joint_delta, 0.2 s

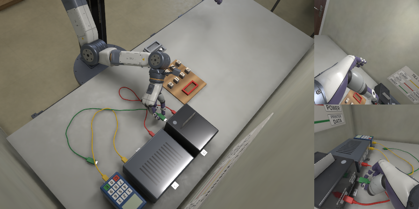R joints 38 11 -21 83 -24 -94 111, 701 -286 59, 59 0 -80, 0 -100 0, 6, tips 15 32 124, 15 61 125, 6 45 63, -10 43 56, -22 42 51. L joints 59 23 -36 131 14 -100 124, 559 67 377, 65 -69 -30, -72 -70 5, 96, tips 15 12 123, 21 -106 124, 4 -106 125, -13 -107 122, -28 -104 102. Torso joints 639. Camera 931 -726 978, -26 44 -86, 73 67 13

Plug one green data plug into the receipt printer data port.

R510507477473514512526494t502511497i502489496m500500500r500500500l501499500 L498501500501500502500500 T501
